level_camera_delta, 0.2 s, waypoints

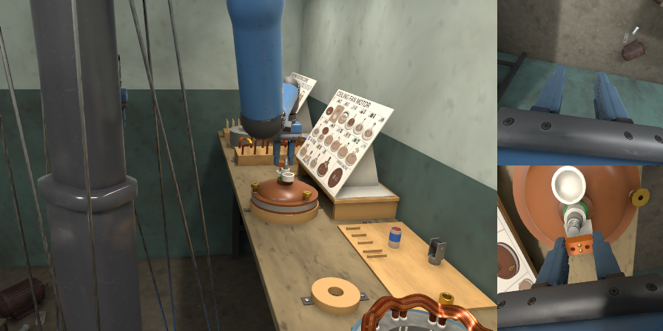R 117 373 1162, 0 100 0, -99 0 -16, 34. L -443 298 1288, -5 97 25, -98 -1 -19, 40. Base. Camera 515, 1 32 95, 100 -2 0

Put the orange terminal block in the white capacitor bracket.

R500503500500500500494 L500500500500500500500 B500500500
